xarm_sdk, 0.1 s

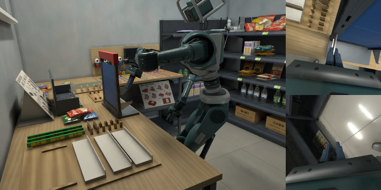R 260 -303 557, 52 -15 -84, -85 -15 -50, 17. L 440 220 980, 36 27 -89, 65 -76 3, 2. Base. Camera 76 1333 1274, 23 -93 -28, -97 -23 -4
right.set_servo_cartesian([259.6, -303.5, 556.9, -149.0, -12.0, -87.2])
right.set_gripper_position(135)
left.set_servo_cartesian([440.1, 219.7, 980.4, 178.0, -26.6, 41.2])
left.set_gripper_position(18)
base.move(0.0, 0.0, 0.0)

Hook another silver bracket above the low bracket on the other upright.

left.set_servo_cartesian([441.8, 220.6, 982.3, 178.1, -26.7, 41.4])
left.set_gripper_position(3)
base.move(0.0, 0.1, 0.0)
